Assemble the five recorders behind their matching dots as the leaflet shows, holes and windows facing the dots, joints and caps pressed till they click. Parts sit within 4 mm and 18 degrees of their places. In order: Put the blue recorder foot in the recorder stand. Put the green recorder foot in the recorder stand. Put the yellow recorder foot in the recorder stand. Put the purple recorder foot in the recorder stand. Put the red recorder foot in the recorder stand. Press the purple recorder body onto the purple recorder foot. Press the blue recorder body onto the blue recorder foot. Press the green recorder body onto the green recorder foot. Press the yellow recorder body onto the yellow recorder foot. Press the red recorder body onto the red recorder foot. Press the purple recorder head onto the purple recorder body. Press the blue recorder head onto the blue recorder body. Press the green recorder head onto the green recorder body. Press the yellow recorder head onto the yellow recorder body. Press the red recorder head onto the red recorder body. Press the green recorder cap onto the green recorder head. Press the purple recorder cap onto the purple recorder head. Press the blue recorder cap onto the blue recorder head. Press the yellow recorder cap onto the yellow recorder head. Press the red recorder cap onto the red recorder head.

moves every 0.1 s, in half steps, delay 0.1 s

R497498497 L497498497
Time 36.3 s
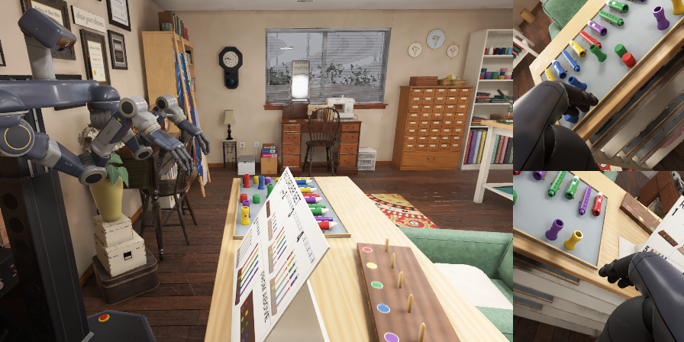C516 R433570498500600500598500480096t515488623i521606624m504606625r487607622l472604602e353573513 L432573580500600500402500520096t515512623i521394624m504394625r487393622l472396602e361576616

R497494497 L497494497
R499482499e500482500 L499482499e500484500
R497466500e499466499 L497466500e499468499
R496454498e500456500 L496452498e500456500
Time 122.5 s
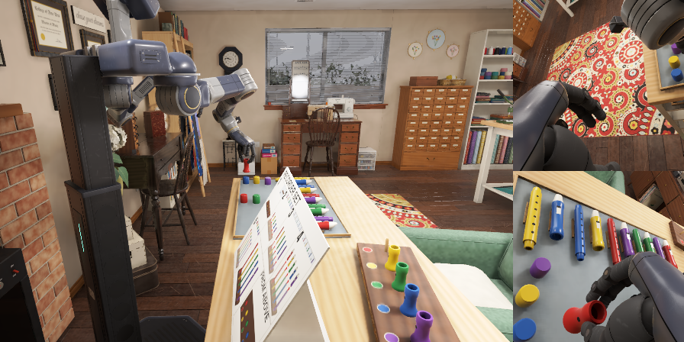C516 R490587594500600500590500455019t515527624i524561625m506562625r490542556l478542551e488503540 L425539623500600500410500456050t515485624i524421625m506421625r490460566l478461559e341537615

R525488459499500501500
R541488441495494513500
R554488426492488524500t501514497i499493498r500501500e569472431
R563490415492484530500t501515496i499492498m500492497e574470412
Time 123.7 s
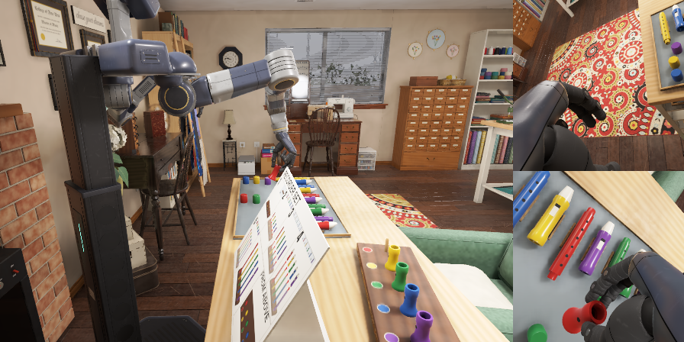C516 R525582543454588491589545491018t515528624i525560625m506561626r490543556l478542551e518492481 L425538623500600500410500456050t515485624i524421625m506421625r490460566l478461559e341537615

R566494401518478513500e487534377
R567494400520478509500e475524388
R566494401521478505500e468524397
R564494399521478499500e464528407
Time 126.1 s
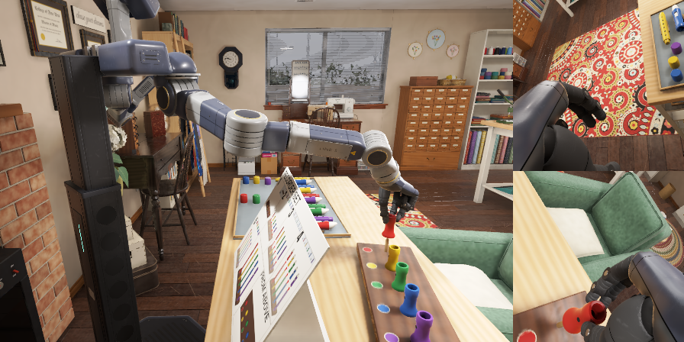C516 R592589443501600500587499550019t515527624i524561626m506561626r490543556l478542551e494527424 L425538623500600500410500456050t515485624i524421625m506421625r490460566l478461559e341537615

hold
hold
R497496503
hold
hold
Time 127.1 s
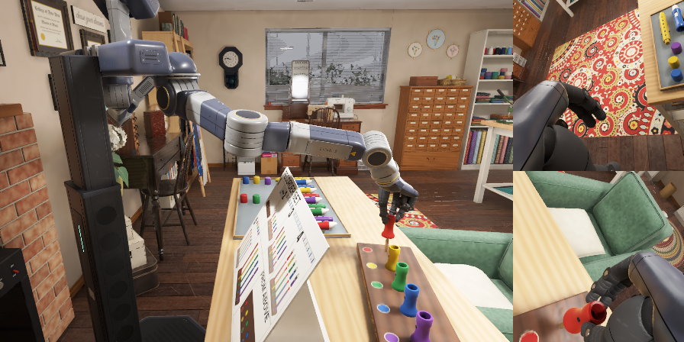C516 R592589444500600501587500550019t515527624i524561625m506561625r490543556l478542551e494527424 L425538623500600500410500456050t515485624i524421625m506421625r490460566l478461559e341537615

R499520499
R500524500
R499526501
R497526500
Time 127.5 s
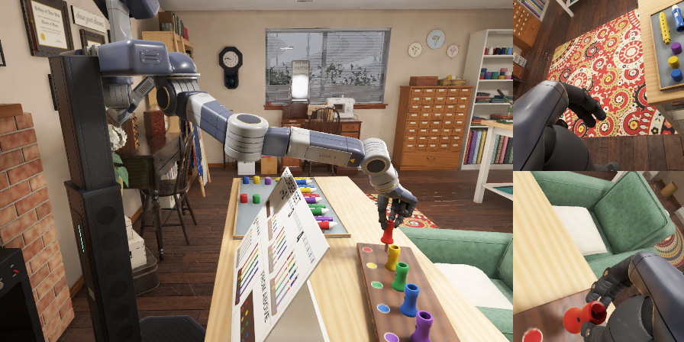C516 R592594444500600501586500550019t515527624i524561625m506561625r490543556l478542551e495530425 L425538623500600500410500456050t515485624i524421625m506421625r490460566l478461559e341537615

R497526500
R497522500
R497514500
R497510500
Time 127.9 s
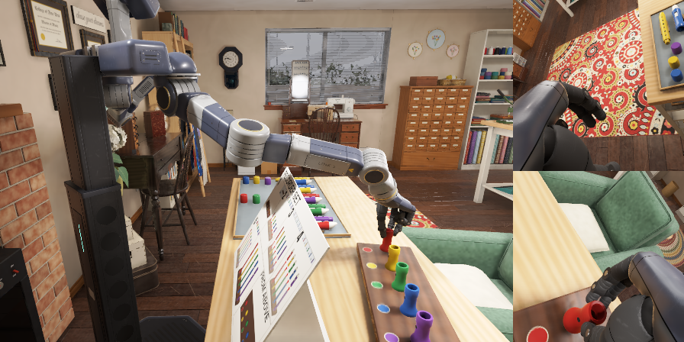C516 R592600444500600501587500550019t515527624i524561625m506561625r490543556l478542551e495533427 L425538623500600500410500456050t515485624i524421625m506421625r490460566l478461559e341537615

hold
hold
Rt501515496m500494498
Rt500514496i499494498m500495498
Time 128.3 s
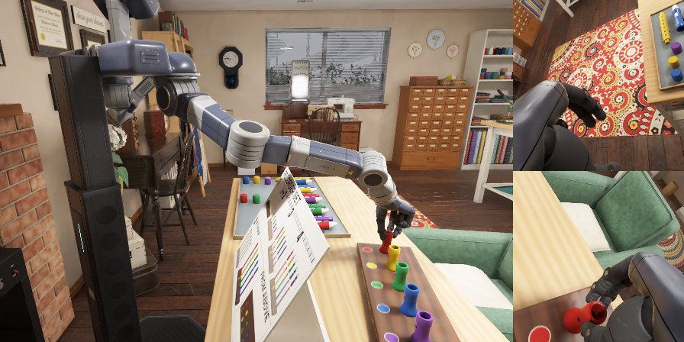C516 R592601444500600501587500550019t515527624i524561625m506561625r490543556l478542551e495534428 L425538623500600500410500456050t515485624i524421625m506421625r490460566l478461559e341537615

Rt500510498i499496499m500496499
Rt500503500i500498500m500498500
Rt501499500i500501500m500501500
R497498500t501498500i500502500m500502500
R496496498t501497500i500503500m500503500
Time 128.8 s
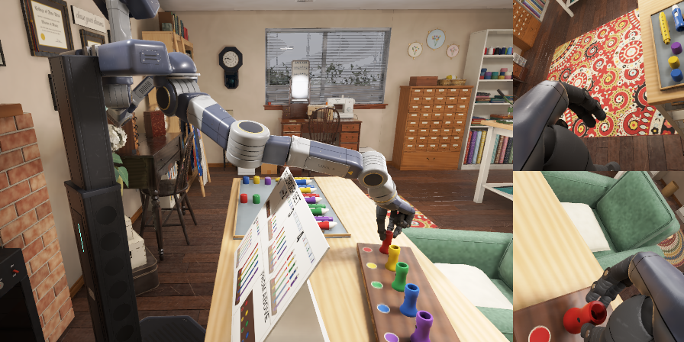C516 R592601444500600501587500550022t514526625i524562626m506563626r490543556l478542551e495534428 L425538623500600500410500456050t515485624i524421625m506421625r490460566l478461559e341537615

Rt500496500i500504500m500504500
R499492499t500490500i500513500m500512500r500498503l500498504e507488499
R499478501t500488500i500516500m500516500r500497504l500499503
R497462503499502501500t500492500r500499505l501498506
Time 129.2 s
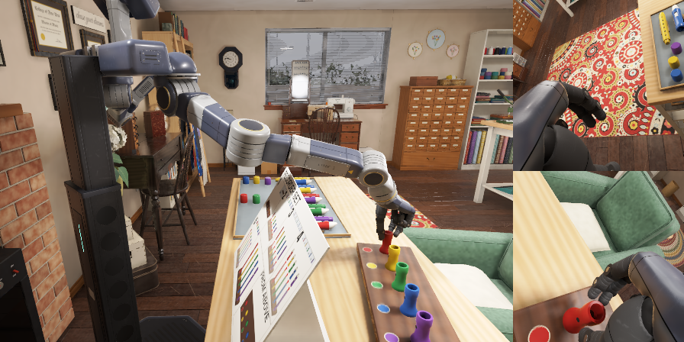C516 R592600443500600501587500550038t515518625i524572626m506572626r490542558l478541553e495533427 L425538623500600500410500456050t515485624i524421625m506421625r490460566l478461559e341537615

R494444514500508506500m500506499r500499503l500500503
R492432532501518510500l500500503
R486434555501526513500r500500502l500500502
R482444570503532514500r500500502e510434496
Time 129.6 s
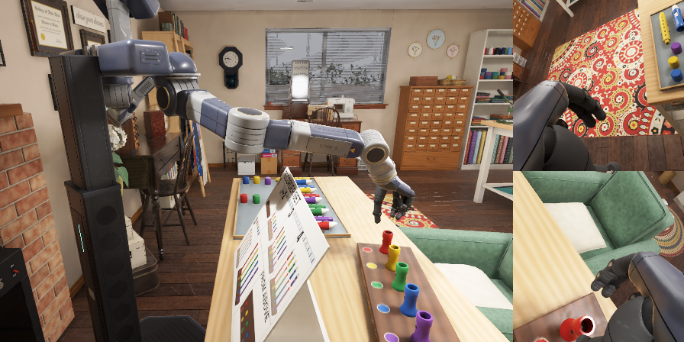C516 R591588449495600501591504542053t515512625i524580626m506581625r490540562l478540557e495525424 L425538623500600500410500456050t515485624i524421625m506421625r490460566l478461559e341537615

R481450579504534516500r500500502
R481454582504536516500r500500502l501500501
R481456582504536516500r500500502
R480458580507534516500r500500502
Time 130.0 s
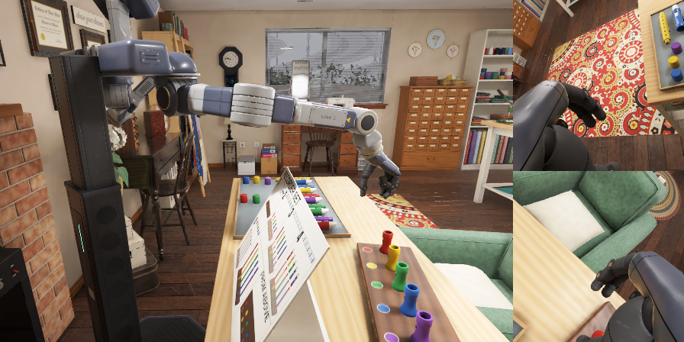C516 R587578466484599506597514517053t515512625i524580626m506581625r490540564l479540559e498512425 L425538623500600500410500456050t515485624i524421625m506421625r490460566l478461559e341537615

R482462573507532513500l500499501e525458532
R485466562505528511500e522462532
R488474548505518509500e516472526
R491482534504508504500e511486517
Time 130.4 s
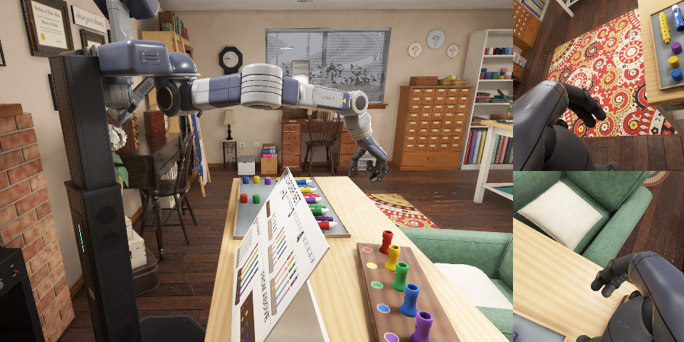C516 R584570482477596514597523496053t515512625i524580626m506581625r490540566l479539560e504502431 L425538623500600500410500456050t515485624i524421625m506421625r490460566l478461559e341537615

R494490517501504501500e505496509
R496494504
hold
hold
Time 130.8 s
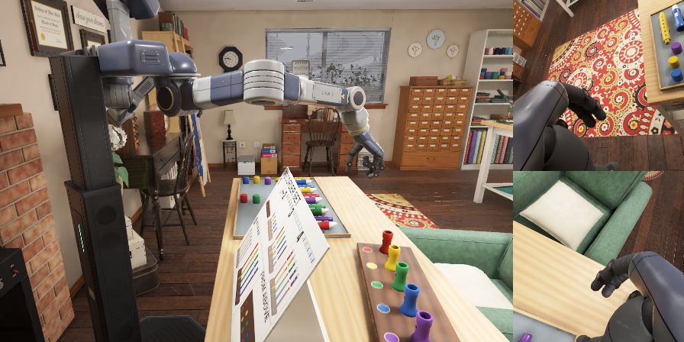C516 R583568485477596516597525494053t515512625i524580626m506581625r490540566l479539560e505500433 L425538623500600500410500456050t515485624i524421625m506421625r490460566l478461559e341537615

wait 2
B500500497
B501502487
B503504472
B504507458
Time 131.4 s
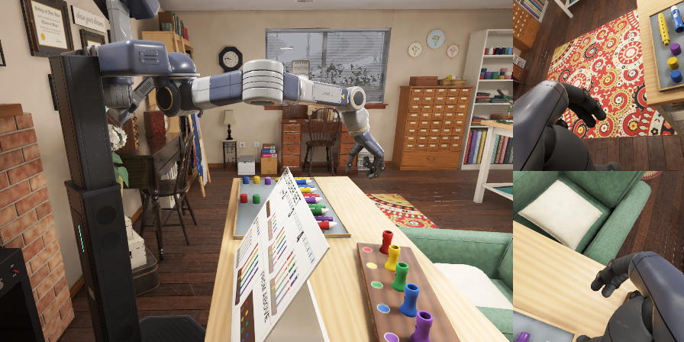C516 R583568482477596516597525492053t515512625i524580626m506581625r490540566l479539560e504500432 L427538623500600500410500457050t515485624i524421625m506421625r490460566l478461559e343537616

B505508447
B507509438
R497498500 B508510431
B507511428
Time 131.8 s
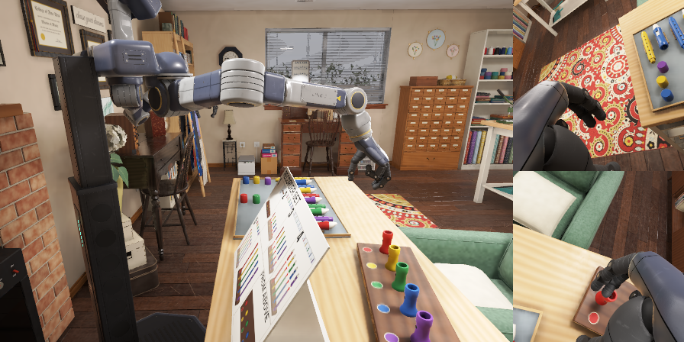C516 R577568457480596520594524477053t515512625i524580626m506581625r490540566l479539560e491500419 L445538620500600500404500472050t515485624i524421625m506421625r490460566l478461559e361537626

B507510429
B507510433
B506509439
B505508448
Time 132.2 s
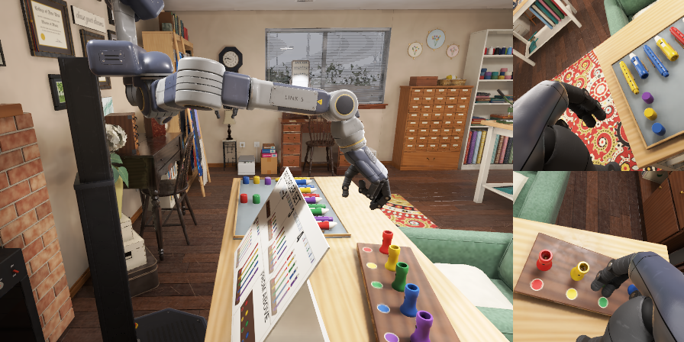C516 R562568424484596524587525458053t515512625i524580626m506581625r490540566l479539560e471500406 L469538612500600500400500493050t515485624i524421625m506421625r490460566l478461559e388537636

B504506460
B503504473
B501502487
hold
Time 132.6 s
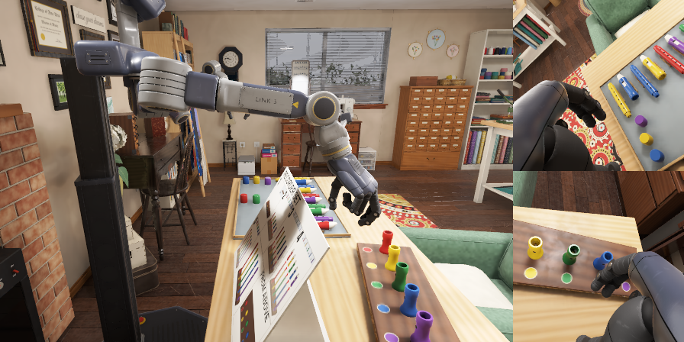C516 R551568407488596525581525447053t515512625i524580626m506581625r490540566l479539560e457500400 L482538604500600500400500506050t515485624i524421625m506421625r490460566l478461559e405537639

hold
hold
hold
hold
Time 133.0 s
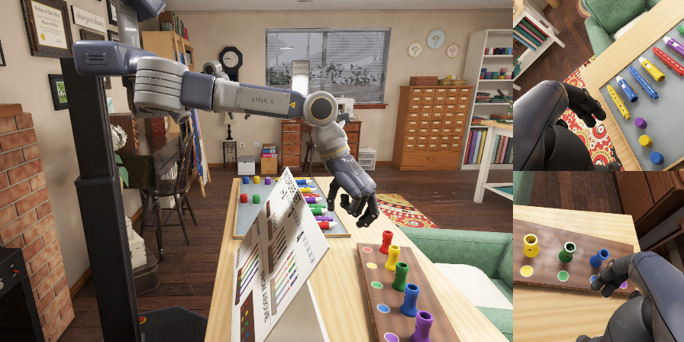C516 R550568406488596526581525446053t515512625i524580626m506581625r490540566l479539560e456500400 L482538604500600500400500506050t515485624i524421625m506421625r490460566l478461559e406537639

R504500518501504501500 L507510482500502500500t500495500i500507500m500507500
R509500538503510503500 L518520458501504499500i500511500m500510500
R516500554507522507500 L528532437504516499500t500495500i500505500m500505500
R519500563510532510500 L534540423509528497500t500496500i500504500m500504500
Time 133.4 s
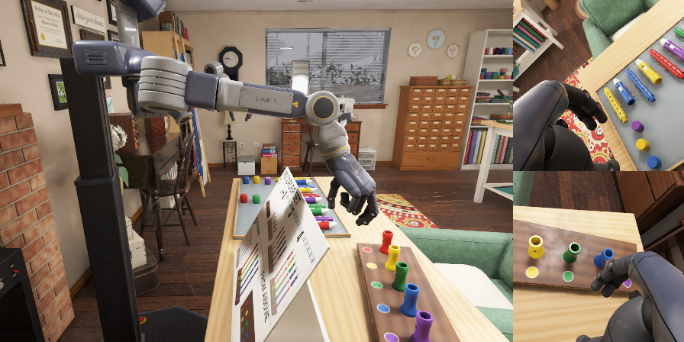C516 R551568410488595527578526444053t515512625i524580626m506581625r490540566l479539560e459500401 L484541600500600501400500508040t515482624i524427626m506427625r490460566l478461559e409538638

R521502571512536513500e554490534 L540546412510536496500t500496500e553510483
R521502577515540513500e559492541 L543548406509538495500t500496500e556510480
R522500578514542512500 L542550405510540493500t500498500i500502500m500501500e559514474
R522500578512540513500 L540550403510540493500t500492499i500505499m500505499r500500498l501499499e560514470
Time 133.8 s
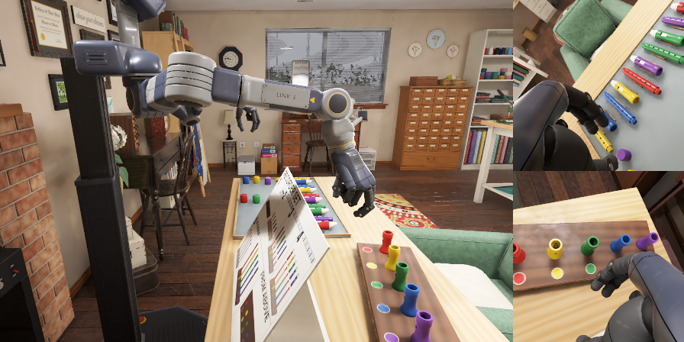C516 R557569426488591539558539428053t515512625i524580626m506581625r490540566l479539560e470498408 L493551581503600507405501532032t515477624i524431626m506431625r490460566l478461559e420540634

R522500581514540514500 L542548405509540492500t500498500i500502500m500501500r500499500l501500500e559514466
R521502580514540514500 L542550405507540490500i500498500m500499500r500500501e555514462
R521502580514540514500 L542552405507540490500t500503500r500500501l500500501e553512460
R521500580514540512500 L543550406506540489500t500502500i500498500e552512456
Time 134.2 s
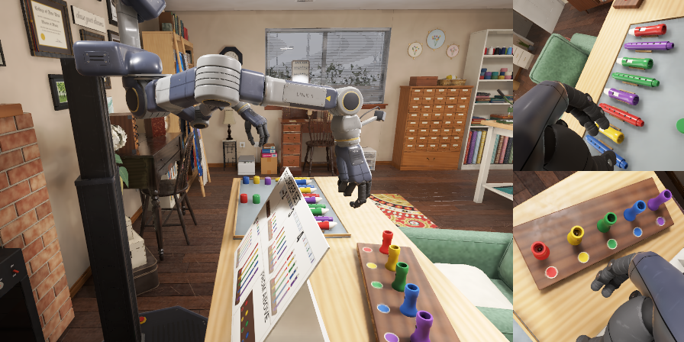C516 R562569443493585551529551419053t515512625i524580626m506581625r490540566l479539560e482499418 L503562560512599512420502560026t515473624i524433625m506433625r490460566l479461559e434542627

R517500572513536510500 L543550406505540487500e549512453
R514500561510530510500 L542552408505540487500e548510451
R510500548507522507500 L542554408505540487500e546508447
R508500537504512504500 L542554408503540489500e545508443
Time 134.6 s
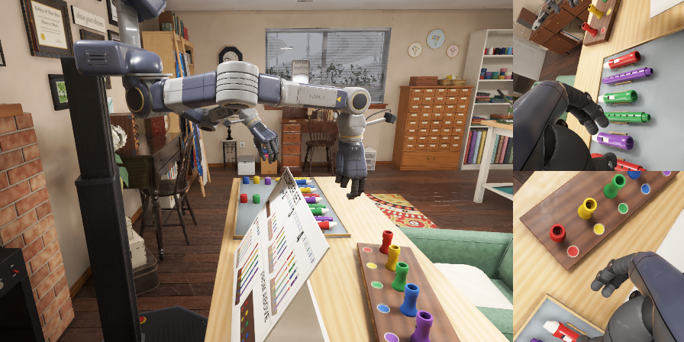C516 R568570459501580560502560420053t515512625i524580626m506581625r490540566l479539560e491502429 L513574539523597512442504581029t515475624i524431625m506431625r490460566l479461560e445544616

R504498521 L541554410502540487500e542506440
L541556410500540486500e539506437
L541558413500540486500
L540560417499540487500
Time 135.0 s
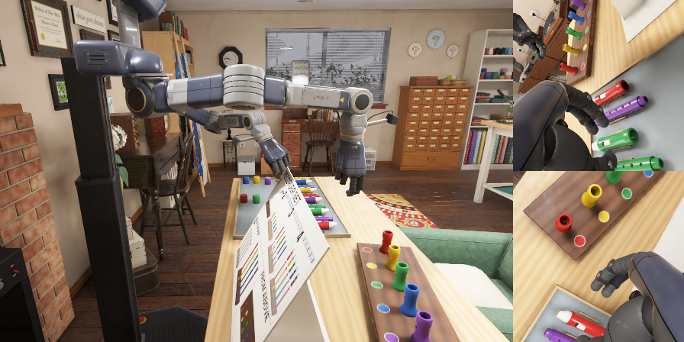C516 R569570465503579561496561421053t515512625i524580626m506581625r490540566l479539560e493502432 L523586518534594506470505595029t515475624i524431625m506431625r490460566l479461560e455545603

L535560430497534489500
L528558445497528489500
L516550465499516493500
L509538483
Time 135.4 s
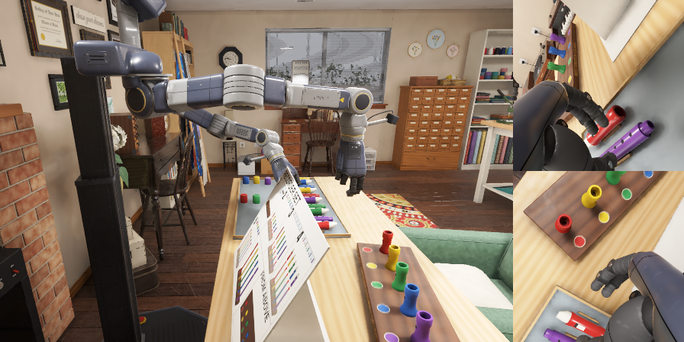C516 R569570464503579561496562421053t515512625i524580626m506581625r490540566l479539560e493502432 L531600501541591496496506600029t515475624i524431625m506431625r490460566l479461560e460548587

L502522496
hold
R496498501 L499498501499500499500
L499496501
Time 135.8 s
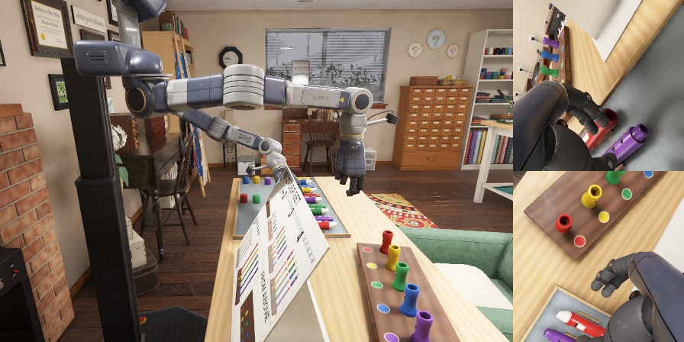C516 R569570464503579561496561421053t515512625i524580626m506581625r490540566l479539560e493502432 L533606498542591495498506600029t515475624i524431625m506431625r490460566l479461560e460550582

hold
hold
hold
R496498501 L496496501
L494496503
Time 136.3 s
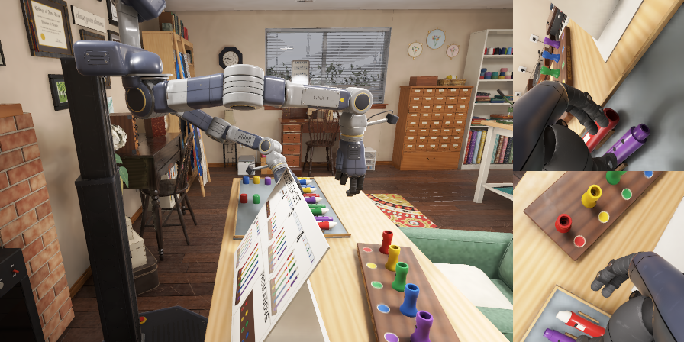C516 R569570464503579561496561421053t515512625i524580626m506581625r490540566l479539560e493502432 L533605498542590495498507600029t515475624i524431625m506431625r490460566l479461560e460550582

L494496503
R496496501
hold
R496498501
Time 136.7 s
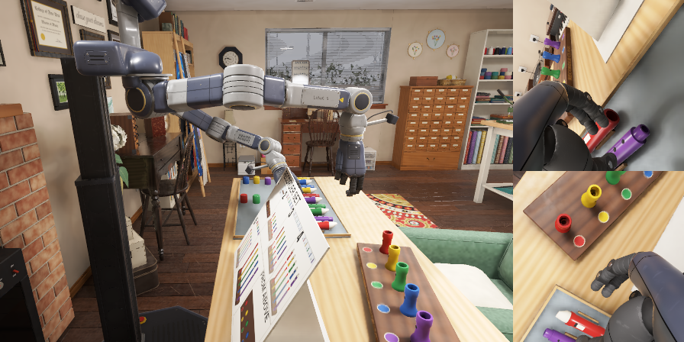C516 R569570464503579561496561421053t515512625i524580626m506581625r490540566l479539560e493502432 L532605499542590495498507600029t515475624i524431625m506431625r490460566l479461560e460550583

L499508501
L499522501
L497534500
L497538500
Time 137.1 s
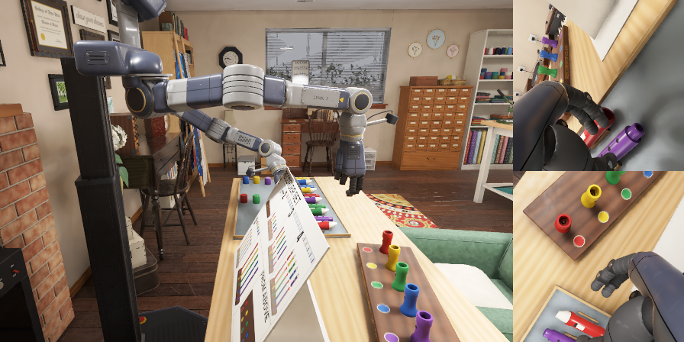C516 R569570464503579561496561421053t515512625i524580626m506581625r490540566l479539560e493502432 L533608498542590495498507600029t515475624i524431625m506431625r490460566l479461560e459551582

L497532500e497508486
L496522501e499504490
L497512503e499502493
hold
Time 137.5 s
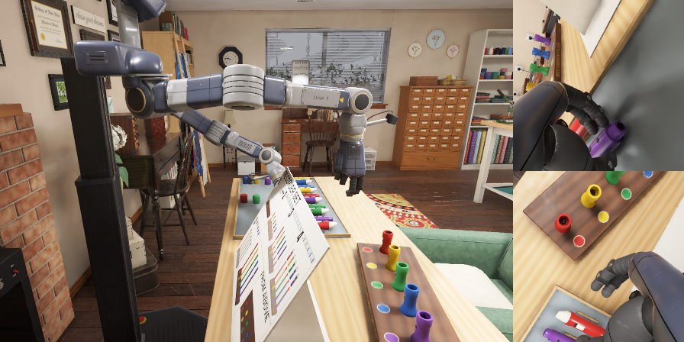C516 R569570464503579561496561421053t515512625i524580626m506581625r490540566l479539560e493502432 L533615498542590495498507600029t515475624i524431625m506431625r490460566l479461560e458553579

L497500503
hold
hold
L497498500t500496500i500505500m500504500
L497500500
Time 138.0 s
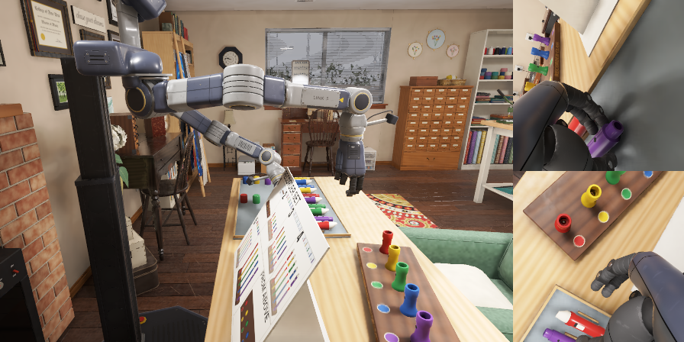C516 R569570464503579561496561421053t515512625i524580626m506581625r490540566l479539560e493502432 L533616498542590495498507600029t515475624i524431625m506431625r490460566l479461560e458553579

Lt500496500i500505500m500505500
Lt500496500i500505500m500505500
Lt500501500i500506500m500502500
Li500504500m500499500
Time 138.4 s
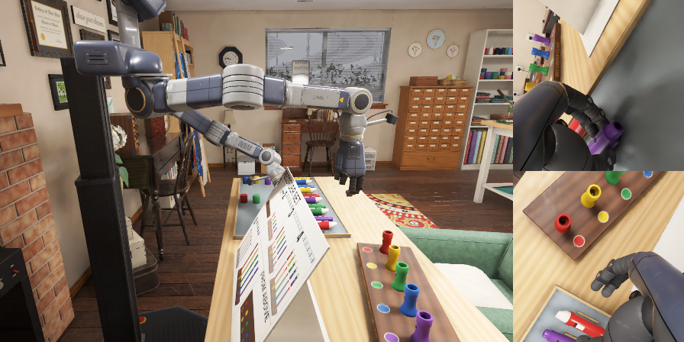C516 R569570464503579561496562421053t515512625i524580626m506581625r490540566l479539560e493502432 L533615498542590494498507600021t515472624i524436626m506436626r490460566l479461560e458553579

L497500503t500490497i499505498m500504498r500500499l500500499
L496498504t502479494i499508497m500509496r500500497l500500497
L497492503t503473491i498512495m500512495l501500497
L497482503t502478493i498510496m499510496r500500497
